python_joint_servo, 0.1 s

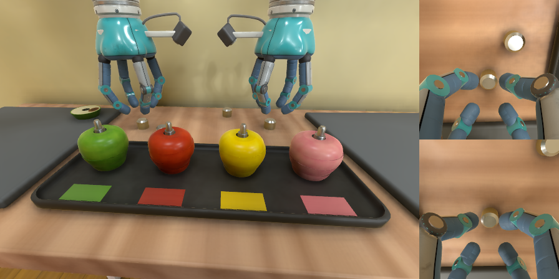R joints 100 44 -94 94 103 -73 117, 473 -126 47, -1 -1 -100, 65 -76 0, 32, tips 0 -23 123, 22 0 123, 0 22 123, -22 0 123. L joints 98 42 -91 92 -78 74 -73, 482 112 47, 0 -2 -100, -77 -63 1, 32, tips 0 22 123, 23 0 124, 0 -23 123, -23 0 123. Torso joints 388. Base. Head -2 30. Camera 168 -3 154, 86 -3 -50, -3 -100 0
right.servo_j([1.742, 0.761, -1.647, 1.649, 1.806, -1.275, 2.041])
right.gripper.move(0.032)
right.move_thumb(0.000, -0.023, 0.123)
right.move_index(0.022, 0.000, 0.123)
right.move_middle(0.000, 0.022, 0.123)
right.move_ring(-0.022, 0.000, 0.123)
left.servo_j([1.708, 0.726, -1.593, 1.601, -1.364, 1.293, -1.282])
left.gripper.move(0.032)
left.move_thumb(0.000, 0.022, 0.123)
left.move_index(0.023, 0.000, 0.124)
left.move_middle(0.000, -0.023, 0.123)
left.move_ring(-0.023, 0.000, 0.123)
torso.move(0.388)
base.move(0.000, 0.000, 0.000)
head.move(-0.033, 0.525)

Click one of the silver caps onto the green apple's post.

right.servo_j([1.736, 0.758, -1.649, 1.648, 1.800, -1.271, 2.042])
right.move_middle(0.000, 0.023, 0.123)
right.move_ring(-0.023, 0.000, 0.123)
left.servo_j([1.702, 0.726, -1.596, 1.602, -1.369, 1.288, -1.282])
left.gripper.move(0.031)
left.move_index(0.022, 0.000, 0.124)
head.move(-0.030, 0.524)
